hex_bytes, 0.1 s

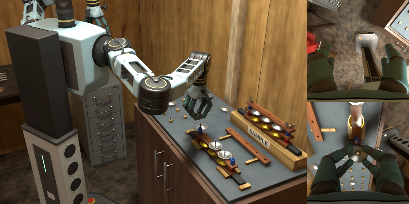R 155 686 1153, 0 100 1, -91 0 -41, 18, tips 19 -17 131, 19 17 131, -19 18 131, -19 -19 131. L -288 498 1615, 0 100 0, 81 0 -59, 112, tips 19 66 131, 19 -66 131, -19 -66 131, -19 66 131. Base. Camera 831, -1 48 88, 100 2 0

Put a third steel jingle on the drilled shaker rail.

8DE7EF836800800800F7A800800800800800800800800800800800800803804801800800800000800800800800800800800800800800800800800800800
